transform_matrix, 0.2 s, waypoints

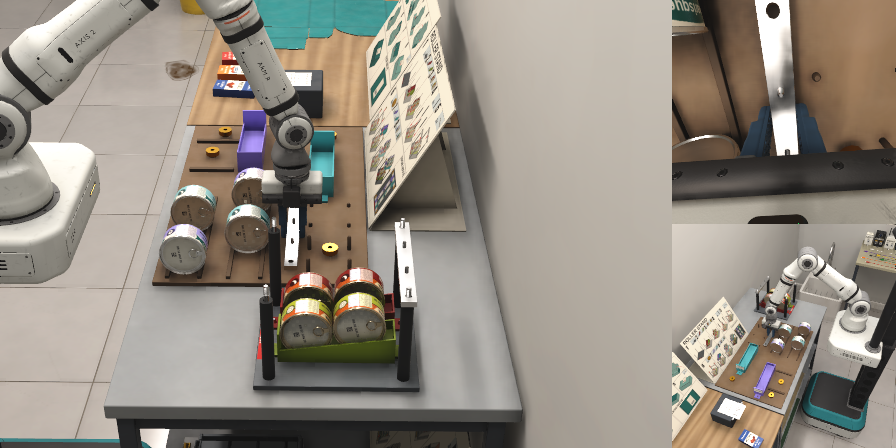R 539 136 23, 0 0 -100, 100 0 0, 23. Base. Camera 616 -1439 1044, 0 84 -54, 100 0 1
matrix: 0.003 1.000 -0.001 0.539 1.000 -0.003 0.000 0.136 0.000 -0.001 -1.000 0.023; gripper: 0.023
base: 0.000 0.000 0.000

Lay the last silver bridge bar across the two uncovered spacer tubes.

matrix: 0.001 1.000 0.001 0.540 1.000 -0.001 -0.003 0.136 -0.003 0.001 -1.000 0.058; gripper: 0.015
base: 0.000 0.000 0.001
